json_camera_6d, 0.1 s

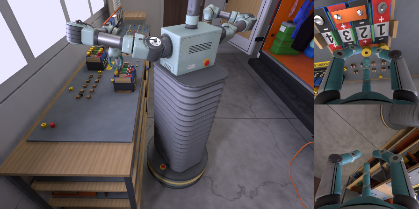R 389 -508 1397, -1 77 64, -98 11 -15, 34, tips 0 -25 146, 22 12 147, -22 12 147. L -282 -262 1189, -1 77 64, 35 60 -72, 26, tips 0 21 147, 19 -10 147, -18 -10 147. Base. Camera 729, 1 -77 -64
{"right": {"position": [0.389, -0.508, 1.397], "rotation": [0.182, 0.627, -0.757, -0.983, 0.110, -0.146], "gripper": 0.034, "thumb": [0.000, -0.025, 0.146], "index": [0.022, 0.012, 0.147], "middle": [-0.022, 0.012, 0.147]}, "left": {"position": [-0.282, -0.262, 1.189], "rotation": [0.937, -0.216, 0.276, 0.350, 0.598, -0.721], "gripper": 0.026, "thumb": [0.000, 0.021, 0.147], "index": [0.019, -0.010, 0.147], "middle": [-0.018, -0.010, 0.147]}, "base": [0.000, 0.000, 0.000]}

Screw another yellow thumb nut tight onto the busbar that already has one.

{"right": {"position": [0.389, -0.508, 1.397], "rotation": [0.182, 0.627, -0.757, -0.983, 0.110, -0.145], "gripper": 0.035, "thumb": [0.000, -0.025, 0.146], "index": [0.022, 0.013, 0.147], "middle": [-0.022, 0.013, 0.147]}, "left": {"position": [-0.282, -0.264, 1.189], "rotation": [0.674, -0.465, 0.574, 0.739, 0.439, -0.512], "gripper": 0.026, "thumb": [0.000, 0.020, 0.147], "index": [0.019, -0.010, 0.147], "middle": [-0.017, -0.010, 0.146]}, "base": [0.000, 0.000, 0.000]}
